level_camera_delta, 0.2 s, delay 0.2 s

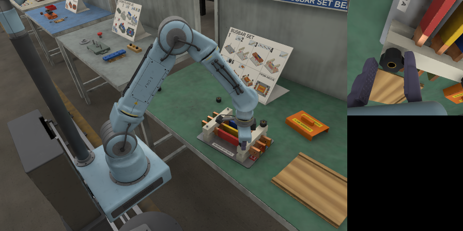R 185 718 691, 0 100 0, 13 0 99, 40. Camera 824, -8 63 77, 99 12 0

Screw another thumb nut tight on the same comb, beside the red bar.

R484499495500392501500
